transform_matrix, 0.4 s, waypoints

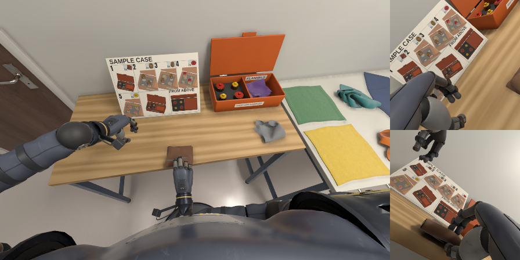R 356 28 877, 81 -4 -58, 58 -3 81, 21, tips 15 27 124, 24 63 125, 6 63 124, -10 41 62, -21 40 57. L 454 201 1003, 8 -3 -100, -90 42 -8, 28, tips 15 -25 124, 23 -68 126, 6 -69 125, -10 -40 66, -22 -39 59. Base. Head -8 58. Camera 117 -9 1526, 52 -7 -85, -14 -99 0
right matrix: 0.048 0.581 0.813 0.356 0.999 -0.026 -0.041 0.028 -0.003 0.814 -0.581 0.877; gripper: 0.021; thumb: 0.015 0.027 0.124; index: 0.024 0.063 0.125; middle: 0.006 0.063 0.124; ring: -0.010 0.041 0.062; little: -0.021 0.040 0.057
left matrix: -0.426 -0.901 0.078 0.454 -0.905 0.425 -0.035 0.201 -0.002 -0.085 -0.996 1.003; gripper: 0.028; thumb: 0.015 -0.025 0.124; index: 0.023 -0.068 0.126; middle: 0.006 -0.069 0.125; ring: -0.010 -0.040 0.066; little: -0.022 -0.039 0.059
base: 0.000 0.000 0.000
head: -0.139 1.013

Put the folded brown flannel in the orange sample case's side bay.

right matrix: 0.050 0.575 0.817 0.359 0.999 -0.027 -0.042 0.027 -0.002 0.818 -0.575 0.881; gripper: 0.000; thumb: 0.015 0.038 0.122; index: 0.024 0.062 0.125; middle: 0.006 0.061 0.124
left matrix: -0.426 -0.901 0.077 0.455 -0.905 0.425 -0.035 0.201 -0.001 -0.084 -0.996 1.003; index: 0.023 -0.068 0.125; middle: 0.006 -0.068 0.125; ring: -0.010 -0.041 0.066; little: -0.021 -0.039 0.059
